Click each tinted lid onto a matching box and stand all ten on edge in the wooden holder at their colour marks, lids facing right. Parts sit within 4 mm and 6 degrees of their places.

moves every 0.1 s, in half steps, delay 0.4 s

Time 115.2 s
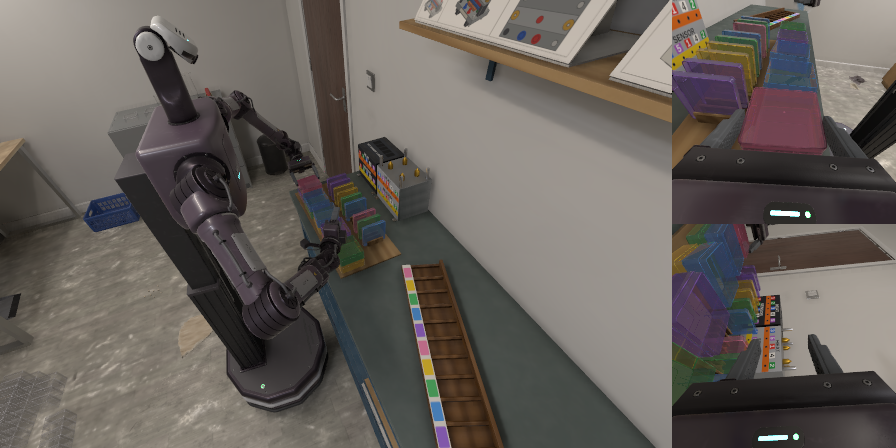C543 R484690458517501599500400501060e454640332 L446716554538538416409499459098e383621566

L532402439498496499500
L546432412500494500500
L557462395500492500500
L564480387498490499500
L566490386498490499500
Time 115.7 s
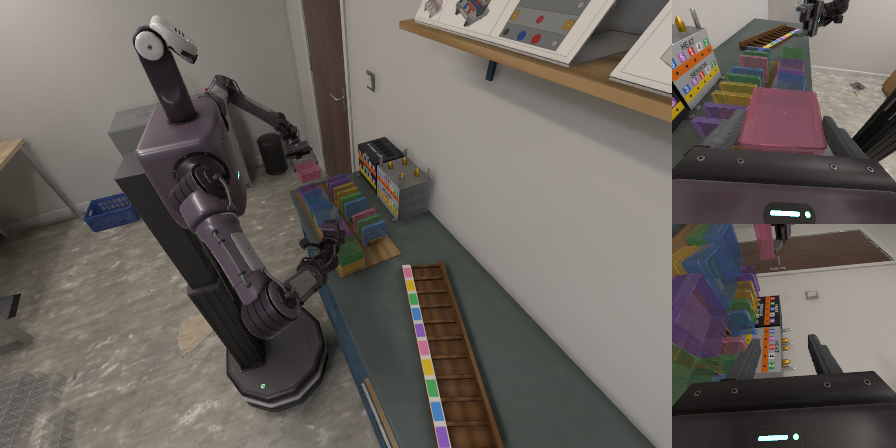C543 R484689457517500599500400500060e454639332 L449691546540537416410500457098e370607566

L564494385500490500500
L564494385501488498500
L564496385501488498500
L562496386500490500500
L557496393500492500500
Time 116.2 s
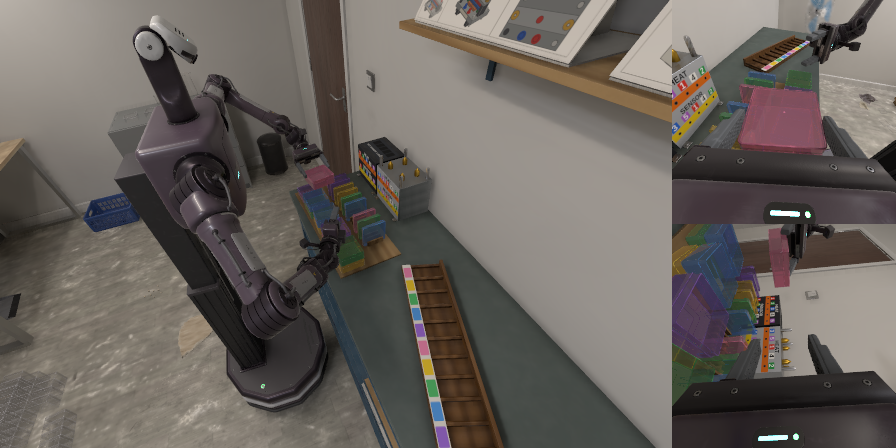C543 R484689457517501599500400501060e454639332 L466685516547537420414500450098e371607567

L553494404498494499500
L540496425498496499500
L526498450
L511498474
hold
